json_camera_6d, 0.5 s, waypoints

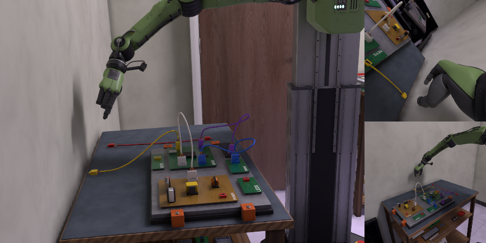R -237 -27 1251, -31 92 25, 4 27 -96, 23, tips 15 20 125, 15 73 125, 6 44 75, -10 40 66. Base. Camera 1271, -5 -96 -27
{"arm": {"position": [-0.237, -0.027, 1.251], "rotation": [0.950, 0.289, 0.116, 0.036, 0.269, -0.963], "gripper": 0.023, "thumb": [0.015, 0.020, 0.125], "index": [0.015, 0.073, 0.125], "middle": [0.006, 0.044, 0.075], "ring": [-0.010, 0.040, 0.066]}, "base": [0.000, 0.000, 0.000]}

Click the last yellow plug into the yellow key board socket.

{"arm": {"position": [-0.238, -0.027, 1.250], "rotation": [0.950, 0.289, 0.116, 0.035, 0.270, -0.962], "gripper": 0.023, "thumb": [0.015, 0.020, 0.125], "index": [0.015, 0.072, 0.125], "middle": [0.006, 0.044, 0.075], "ring": [-0.010, 0.040, 0.065]}, "base": [0.061, -0.001, -0.031]}
